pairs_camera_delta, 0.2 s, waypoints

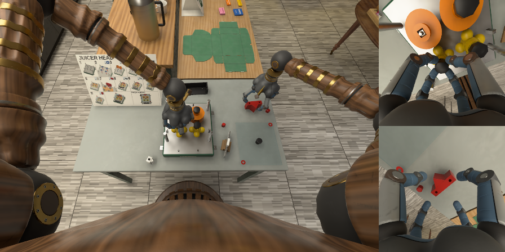R 388 -153 970, 0 44 90, -10 -90 43, 104, tips 0 -62 179, 61 0 179, 0 62 179, -62 0 179. L -53 -5 849, 0 44 90, 96 -26 13, 32, tips 0 26 179, 25 1 179, 0 -25 179, -26 -1 179. Base. Head 0 64. Camera 897, 0 -43 -90

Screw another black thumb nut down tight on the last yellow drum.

R: position x=+0 y=+0 z=+0 grip=-1 thumb thumb_x=+0 thumb_y=+1 thumb_z=+0 index index_x=+1 index_y=+0 index_z=+0 middle middle_x=+0 middle_y=+0 middle_z=+0 ring ring_x=+0 ring_y=+0 ring_z=+0 | L: position x=+1 y=-1 z=-1 rotation rx=-0.1 ry=-4.4 rz=-9.0 grip=+2 thumb thumb_x=+0 thumb_y=+0 thumb_z=+0 index index_x=+1 index_y=+0 index_z=+0 middle middle_x=+0 middle_y=-2 middle_z=+0 ring ring_x=-1 ring_y=+0 ring_z=+0 | base forward=+0 left=+0 turn_left=+0.0
